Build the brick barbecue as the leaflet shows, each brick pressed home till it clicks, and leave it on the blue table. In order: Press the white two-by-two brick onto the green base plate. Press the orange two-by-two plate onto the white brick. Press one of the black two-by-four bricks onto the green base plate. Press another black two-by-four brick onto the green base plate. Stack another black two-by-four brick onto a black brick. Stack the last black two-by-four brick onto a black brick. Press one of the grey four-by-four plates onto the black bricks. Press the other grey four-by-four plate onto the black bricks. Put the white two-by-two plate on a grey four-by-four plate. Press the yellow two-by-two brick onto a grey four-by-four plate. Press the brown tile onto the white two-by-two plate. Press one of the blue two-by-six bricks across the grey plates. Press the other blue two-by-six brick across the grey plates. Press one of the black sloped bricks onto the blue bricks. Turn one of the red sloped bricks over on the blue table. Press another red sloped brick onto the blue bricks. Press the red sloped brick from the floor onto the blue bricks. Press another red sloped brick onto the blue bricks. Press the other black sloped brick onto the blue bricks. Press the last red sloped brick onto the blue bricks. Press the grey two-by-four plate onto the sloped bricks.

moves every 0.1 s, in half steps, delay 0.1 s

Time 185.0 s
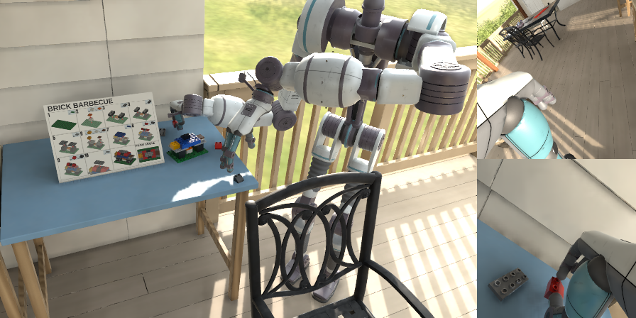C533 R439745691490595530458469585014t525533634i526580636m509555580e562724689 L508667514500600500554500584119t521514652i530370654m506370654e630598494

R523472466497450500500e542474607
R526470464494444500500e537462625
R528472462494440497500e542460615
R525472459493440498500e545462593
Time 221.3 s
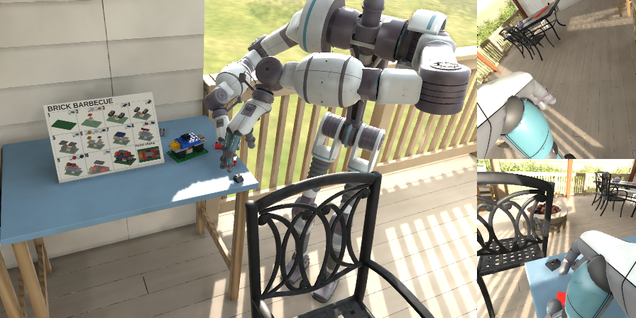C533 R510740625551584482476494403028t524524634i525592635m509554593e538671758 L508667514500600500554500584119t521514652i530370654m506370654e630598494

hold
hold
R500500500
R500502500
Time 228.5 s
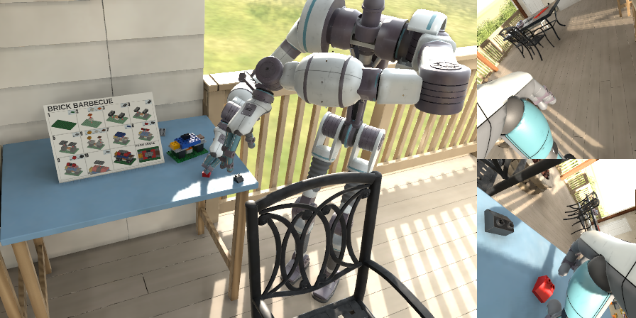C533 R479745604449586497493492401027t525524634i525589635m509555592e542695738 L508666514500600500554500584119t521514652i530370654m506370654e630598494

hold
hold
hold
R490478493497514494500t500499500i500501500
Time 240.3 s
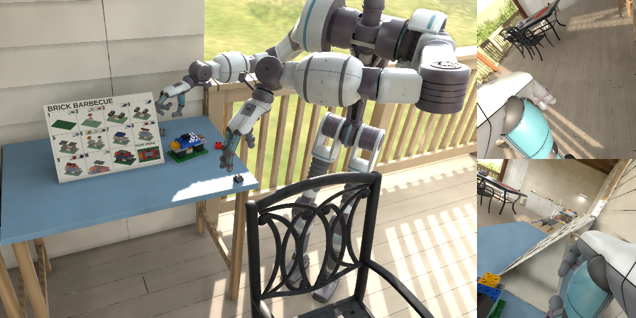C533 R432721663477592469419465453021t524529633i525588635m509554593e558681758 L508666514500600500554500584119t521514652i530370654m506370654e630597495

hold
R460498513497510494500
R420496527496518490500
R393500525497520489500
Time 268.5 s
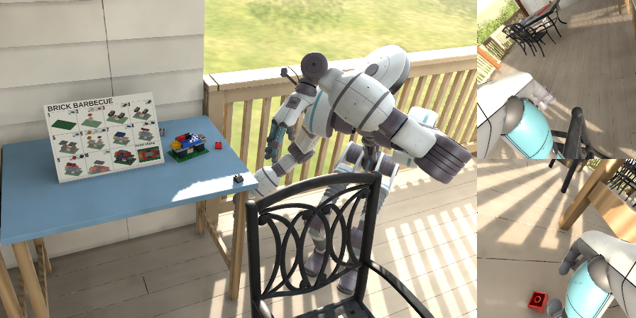C533 R527932684500600499485499401028t524525634i524592635m509555592e600796725 L541666529500600500554500584119t521514652i530370654m506370654e650651498

R499530501
hold
hold
R500500500500500500500
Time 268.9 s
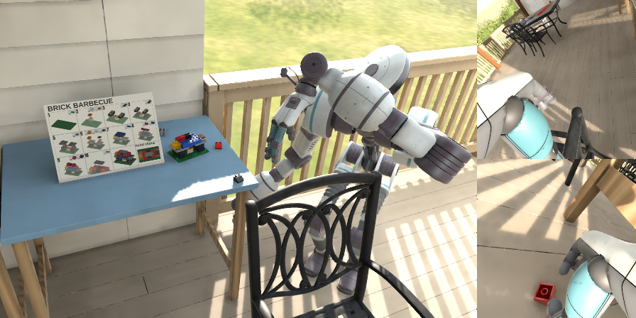C533 R527939684500600501485501401028t524525634i524592635m509555592e596800720 L541666529500600500554500584119t521514652i530370654m506370654e650651498

hold
hold
R500516500
R500534500
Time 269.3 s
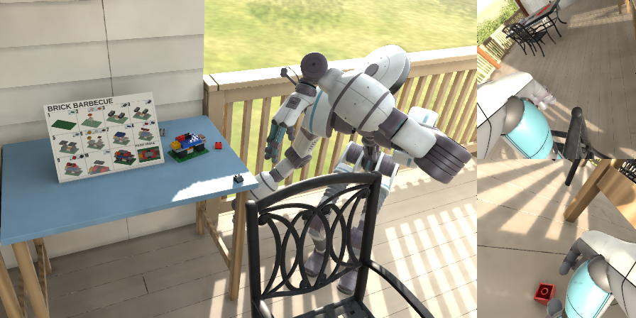C533 R527940684500600501485501401028t524525634i524592635m509555592e596800720 L541666529500600500554500584119t521514652i530370654m506370654e650651498

R499544499
R499544501
R499536501
R500528500
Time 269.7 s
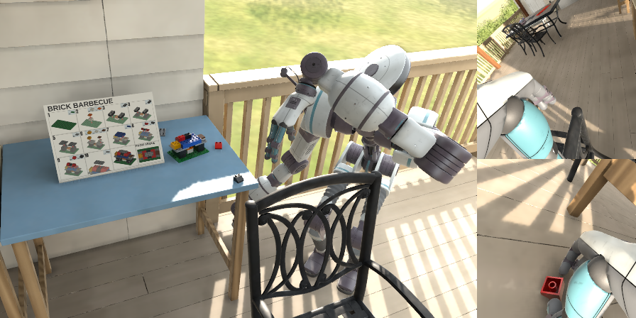C533 R526948684501600500485500401028t524525634i524592635m509555592e592803713 L541666529500600500554500584119t521514652i530370654m506370654e650651498

R500516500
hold
Rt501499500i500501501
hold
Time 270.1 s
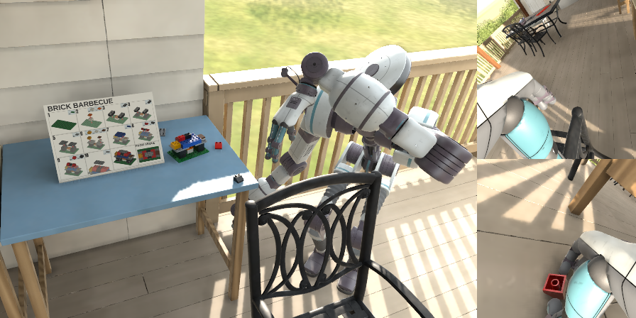C533 R526950684501600500485500401028t524525633i525591634m509555592e589805710 L541666529500600500554500584119t521514652i530370654m506370654e650651498

R501510501t501502500i500500501
R503510500t500506500i500496501
R503512500t500509501i500492502
Rt500512501i501489502
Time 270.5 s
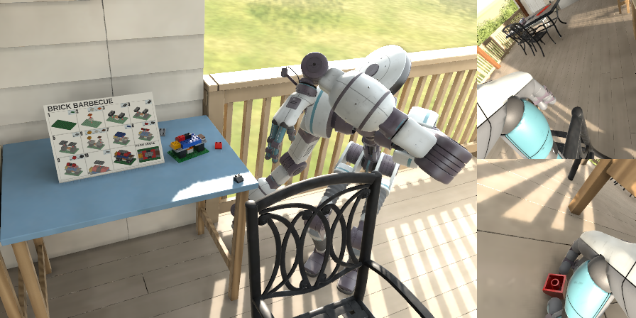C533 R526950684501600500485500401025t524526633i525590634m509555592e589805710 L541666529500600500554500584119t521514652i530370654m506370654e650651498

Rt500510500i501489501
Rt500508500i501489501
R506514506t500503500i500499501
Rt500496499i500499500
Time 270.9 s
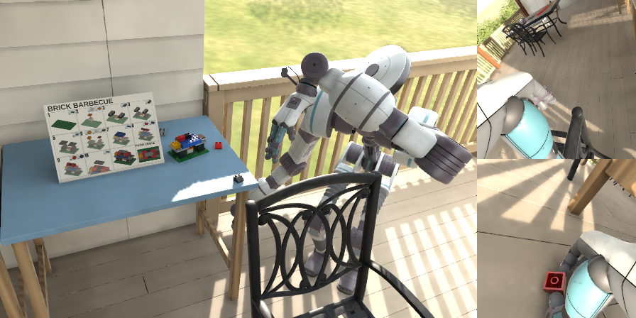C533 R526950684501600500485500401014t524534634i526583635m509555592e589805710 L541666529500600500554500584119t521514652i530370654m506370654e650651498

Rt501499498i501496498m500500496
R506510503t501501498i501493498
R506498506m500500496
R504470504t501505500i501493500m500500496
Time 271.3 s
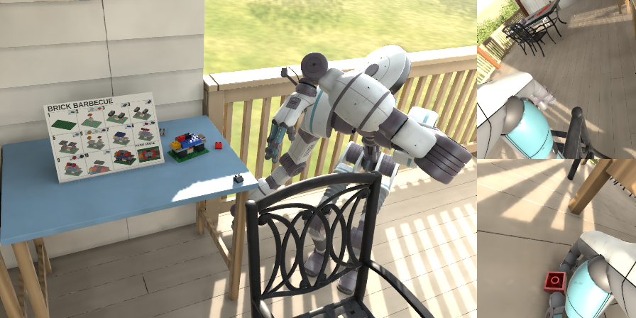C533 R526950684501600500485500401014t524534631i526582633m509555589e589805709 L541666529500600500554500584119t521514652i530370654m506370654e650651498

R503438503t500505499i501493499m500500496
R500414500t500506499i501492499m500500496
R500406500t500507498i501492498m500500496
R500404500m500500496
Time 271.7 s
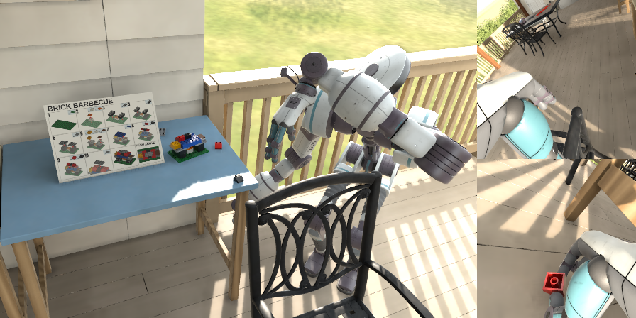C533 R526937684500600501485502401013t525534633i526581635m509555584e596800720 L541666529500600500554500584119t521514652i530370654m506370654e650651498

R503408500
R501414499i501492497m500501497e523454561
R500424500
R500454500
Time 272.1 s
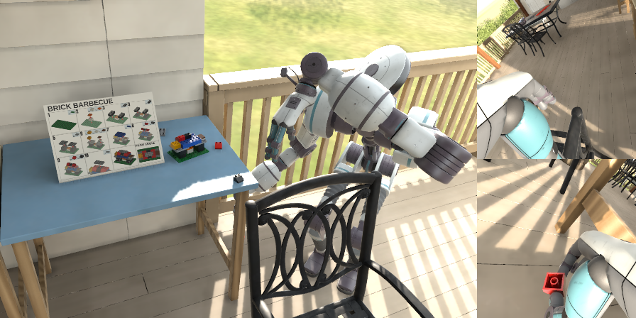C533 R526919684500600502485502401013t525534633i526581635m509555579e603790734 L541666529500600500554500584119t521514652i530370654m506370654e650651498

R501482499
hold
R500500500
hold
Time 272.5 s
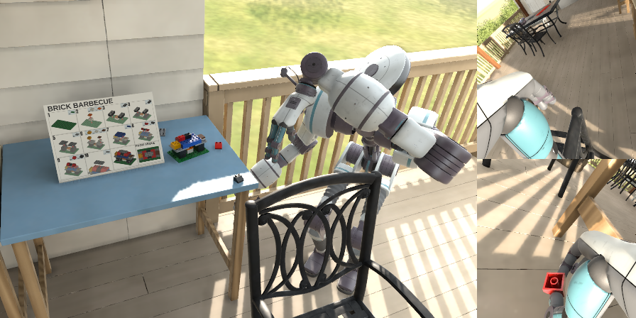C533 R526915684500600501485501401013t525534633i526581635m509556579e604787738 L541666529500600500554500584119t521514652i530370654m506370654e650651498

R500496500 L500494500
R499490499e499490501 L501488501e503488503
R499482499e496482501 L501478501e504478504
R499474499e496474501 L501470501e507468507
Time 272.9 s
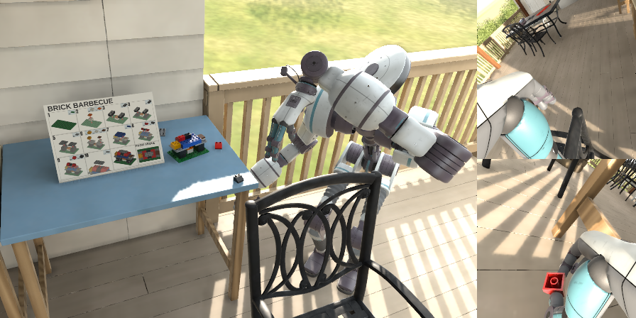C533 R526914684500600501485501401013t525534633i526581635m509556579e605786738 L541665529500600500554500584119t521514652i530370654m506370654e650650498

R499466499e500468503 L501466501e507464507
R499458499e499462504 L501460501e508456509
R499452499e500456506 L500452500e507450510
R499448499e500452508 L500446500e508446511
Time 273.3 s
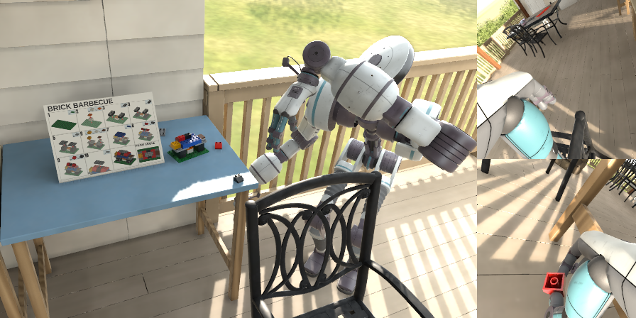C533 R526906683500600501485501401013t525534633i526581635m509556579e604780739 L541657529500600500554500584119t521514652i530370654m506370654e651643500

R499444499e501452510 L500444500499500501500e507446513
R500448500e501454510 L500448500e507450510
R501454501e501458507 L500454500e505454509
R500458500e500460506 L500458500e505456509
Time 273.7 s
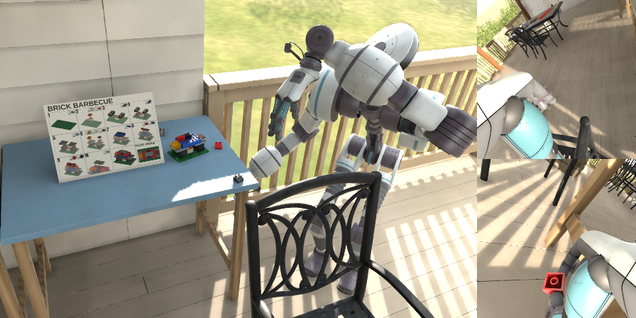C533 R526895683500600501485501401013t525534633i526581635m509556579e604770741 L541646530500600499554501584119t521514652i530370654m506370654e653632502

R499458499e500460506 L500458500e505456509
R500458500e499462504 L500458500e504456507
R500458500e501460504 L500456500e504456507
R500458500e501460504 L500458500e504456507
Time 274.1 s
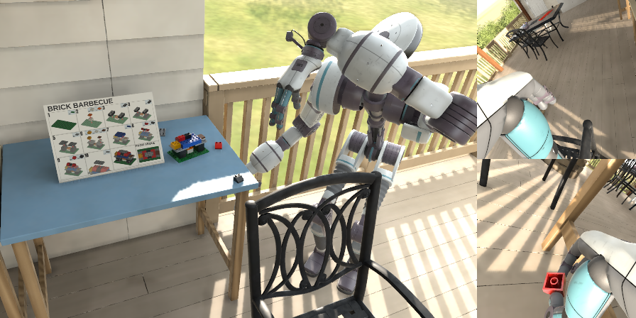C533 R526887683500600501485501401013t525534633i526581635m509556579e604762742 L541637530500600499554501584119t521514652i530370654m506370654e654623504

R499456499e500460506 L500456500e504456507
R500456500e500460506 L500456500e504456507
R500458500e501460504 L500456500e504456507
R500460500e500460503 L500458500e506456506
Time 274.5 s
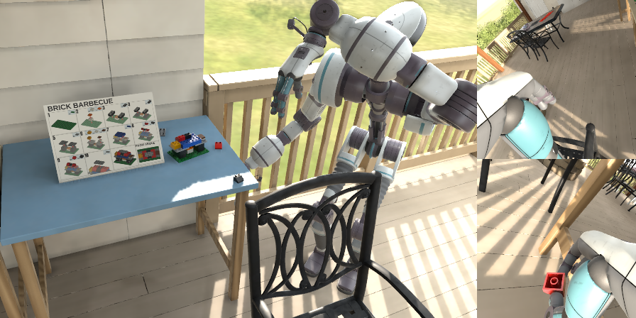C533 R526878683500600501485501401013t525534633i526581635m509556579e605754743 L541628530500600499554501584119t521514652i530370654m506370654e655614505

R499456499497500500500e500458506 L500456500e504454507
R499454499e500458506 L500454500e504454507
R500456500i502491496e501460504 L500456500e504454507
R500458497e500460503 L500458500e506454506
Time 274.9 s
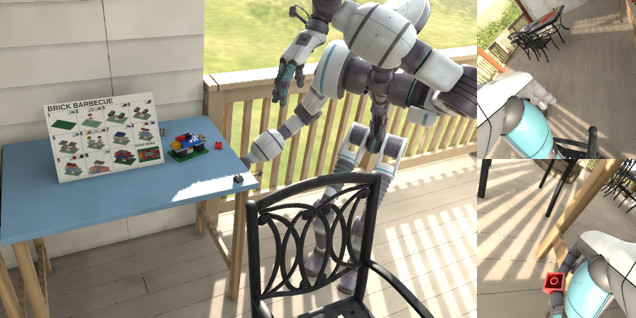C533 R525869683500600500485500401013t525534633i526581635m509556579e605746744 L541619530500600499554501584119t521514652i530370654m506370654e655604507

R499456499e501458504 L501454499e505454509
R499454499e501460504 L501454499e505454509
R499456499e501460504 L501456501e505454509
R500460497e500460503 L501458501e505454509
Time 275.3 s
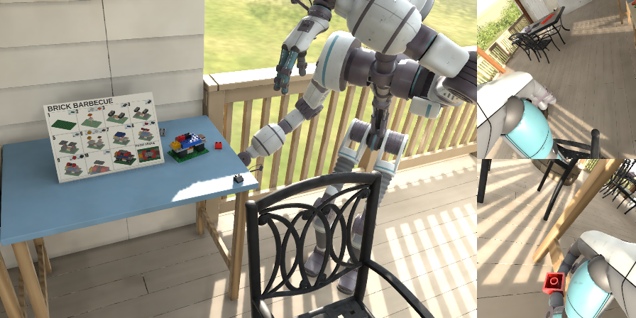C533 R525860682500600500485500401013t525534633i526581635m509556579e605737744 L541610529500600499554501584119t521514652i530370654m506370654e656595508

R499458499e499458504 L501454501e505452509
R499456499e500458503 L500452500e507450510
R499454499e500458503 L500452500499500501500e507448510
R499454499e500458503 L500454500e508448511
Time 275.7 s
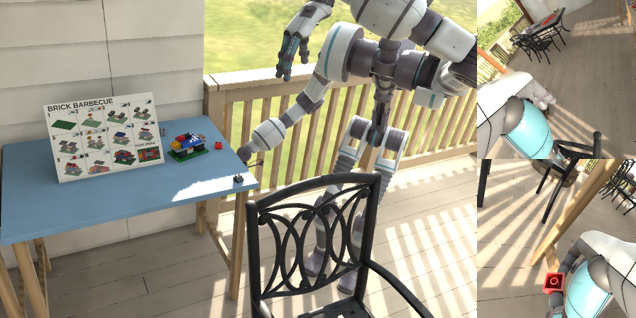C533 R525851682500600500485500401013t525534633i526581635m509556579e605729745 L542600530500600499554501584119t521514652i530370654m506370654e657585510

R499456499e500458503 L501456501e508450511
R499456499e499458504 L501454501e508448514
R500458500e500458506 L501456501e510448516
R500458500e500460506 L500458500e510450516
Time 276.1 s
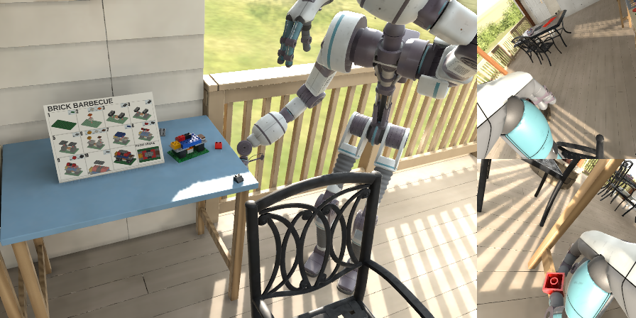C533 R525842682500600500485500401013t525534633i526581635m509556579e605721746 L542591530499600499554501584119t521514652i530370654m506370654e659575513

R500458500e500460506 L500458500e511450517
R501458501e500460506 L500458500e511450520
R500460503e500460506 L500462500e512450521
R501466504e500464506 L499468499e512452524
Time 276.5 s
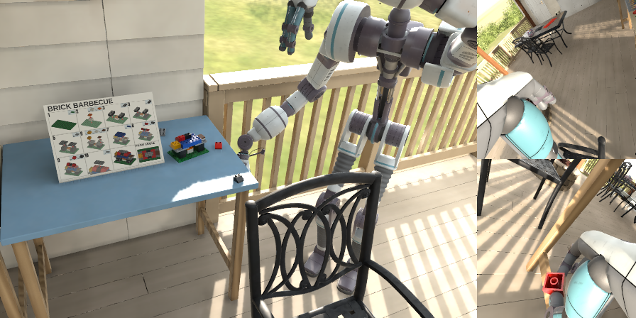C533 R525833682500600499485500401013t525534633i526581635m509556579e605713747 L542582530499600499554501584119t521514652i530370654m506370654e661564517

R503472506e500468506 L499478499e512460524
R507482507501500499500e500476508 L497488497501500499500e510474519
R507488507e500484508 L497496494e504488510
R508498511504500499500e500490511 L497508491e500502500
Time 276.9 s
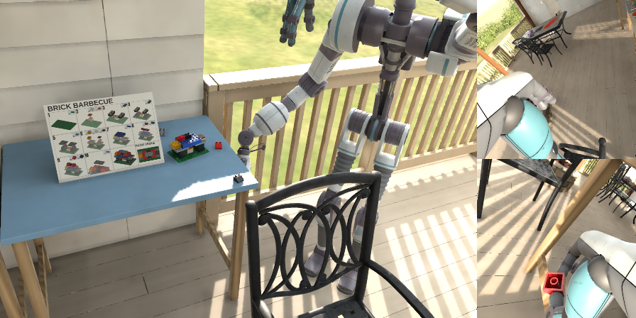C533 R526828683500600500485500401013t525534633i526581635m509556579e605706748 L541578530500600499554501584119t521514652i530370654m506370654e663556521

L497504497501500501500
R497496497
hold
hold
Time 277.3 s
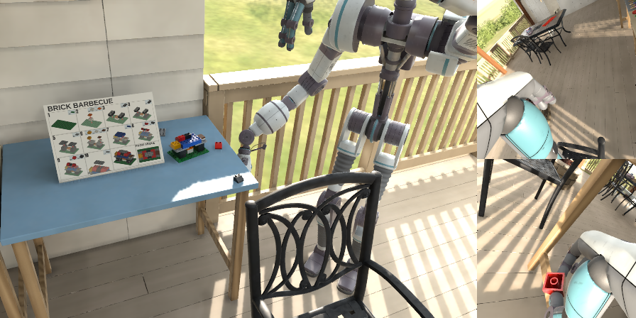C533 R527828684501600502485502401013t525534633i526581635m509556579e605705749 L541580529500600501554500584119t521514652i530370654m506370654e663557521

R502462490497506500500
R506426480497514500500
R509398475499520501500
R512390475499522501500e554470536
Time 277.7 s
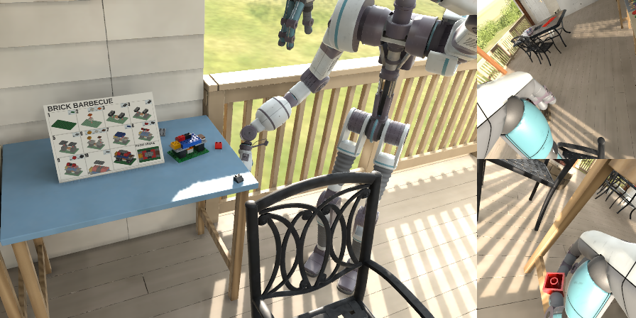C533 R527819682501600501479501402013t525534633i526581635m509556579e608702753 L541579529500600500554500584119t521514652i530370654m506370654e663557521

R512384475497522500500t500506498e560474528 L503496500
R510386473497522500500e561482517
R510388473497522500500e562486510
R510386473497522500500e558488505
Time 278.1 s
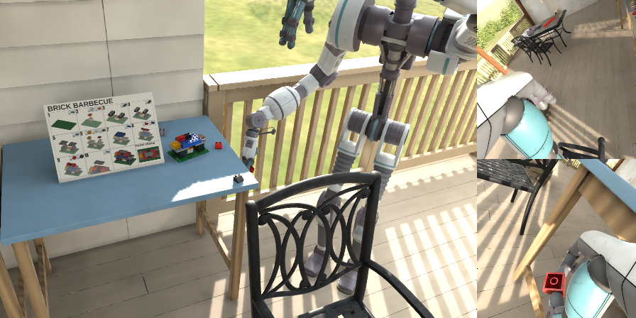C533 R530796677500600500464500407013t525534633i526581635m509556579e619697759 L541579529500600501554500584119t521514652i530370654m506370654e664556521

R508384473497522500500e536478518
R510386473499522501500e531476520
R512386475499522501500e518472524
R509384472497522500500e508472526
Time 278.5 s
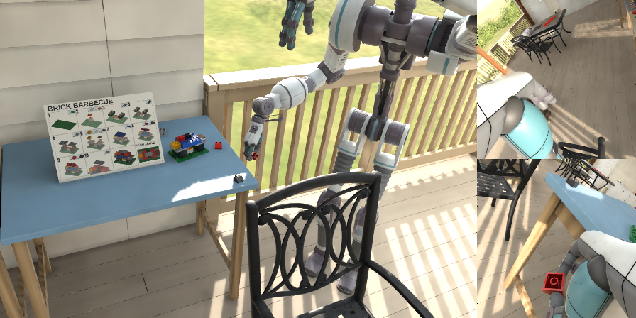C533 R532773672499600499450498414013t525534633i526581635m509556579e628693762 L541580529500600501554500584119t521514652i530370654m506370654e663557521

R510386473499522499500e507478521
R510388473499522499500e504484516
R505388468497524500500e499496504
R496394462497526500500e496522479
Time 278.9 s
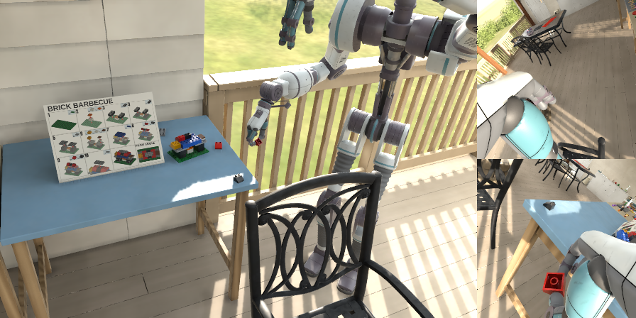C533 R533749666499600498437498423013t524534633i526581635m509556579e631689766 L541579529500600500554500584119t521514652i530370654m506370654e663556521

R474412447497530500500e467546460
R448436431499532501500e433566442
R426470424500530500500e415582421
R414494422499528501500
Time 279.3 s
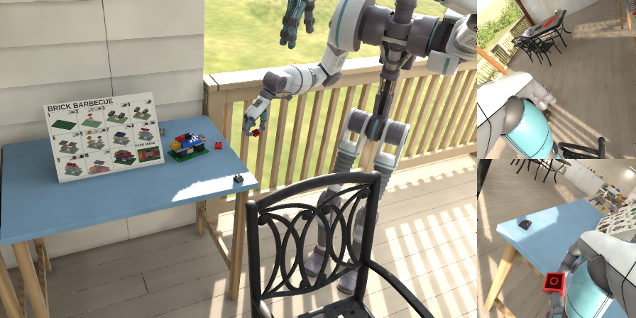C533 R527733655498600496422496438013t524534633i526581635m509556579e624696759 L541579529500600500554500584119t521514652i530370654m506370654e664556521

R411510422499526501500
R414512422499526501500
R414512422499526501500
R415514423499526501500
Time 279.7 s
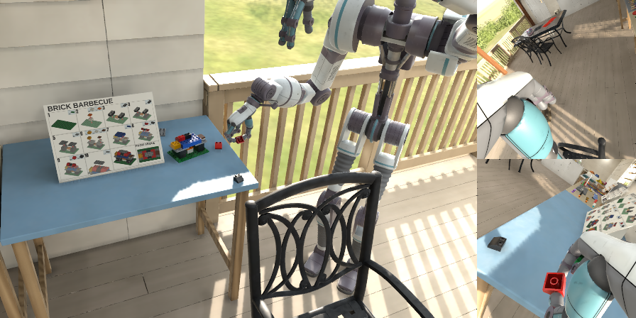C533 R509735639498600495411496454013t524534633i526581635m509556579e609713737 L541579529500600500554500584119t521514652i530370654m506370654e663556521

R412514423499526501500
R412516423499526501500
R419524431500524503500
R433532439500520503500
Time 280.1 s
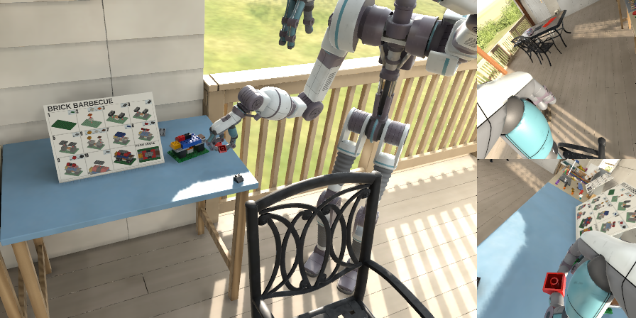C533 R491738623497600495404496471013t524534633i526581635m509556579e596722713 L541579529500600500554500584119t521514652i530370654m506370654e664556521

R457544461500512503500
R479550478500506503500e499504479
R494554494e500496514
R499550499e501496521
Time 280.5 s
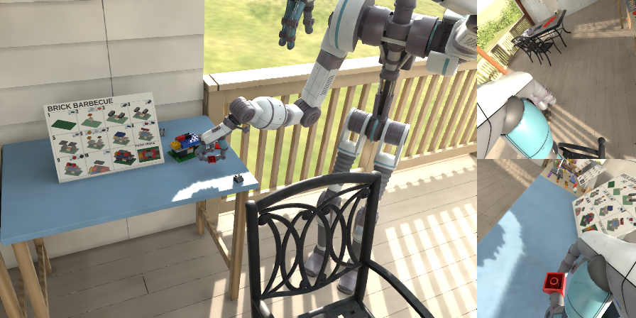C533 R483747616496600495402495479013t524534633i526581635m509556579e592724700 L541579529500600500554500584119t521514652i530370654m506370654e663556521

R500542500
R501534501
R500518500
hold
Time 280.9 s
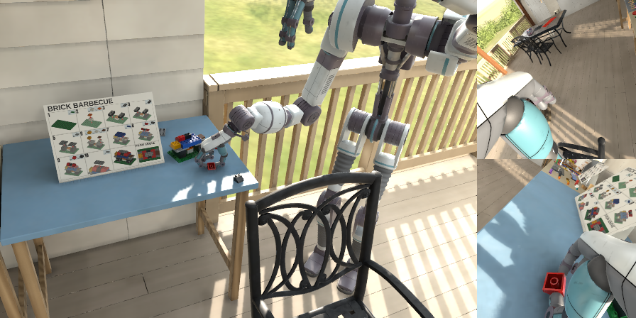C533 R483755616495600495402494479013t524534633i526581635m509556579e592724703 L541579529500600500554500584119t521514652i530370654m506370654e663556521

hold
hold
Rt500503499i500495498
Rt501500500i500499500
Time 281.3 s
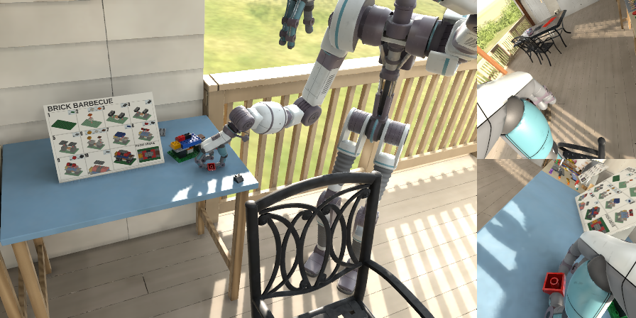C533 R483755616495600495402494479013t524534633i526581635m509556579e593724703 L541579529500600500554500584119t521514652i530370654m506370654e664556521

Rt500499500i500501500
hold
Rt499499500i500500499
Rt500498500i500501500
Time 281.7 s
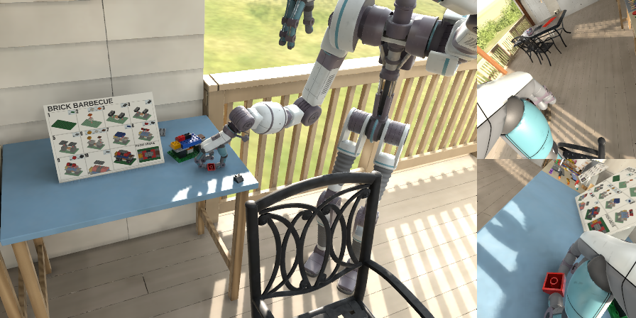C533 R483755616495600495402494479016t525533633i526582635m509556579e593724703 L541579529500600500554500584119t521514652i530370654m506370654e664556521

Rt500494500i500505500m500500501
Rt500493501i499507500m500499506
Rt500497500i499505500m500498509
Rm500498509
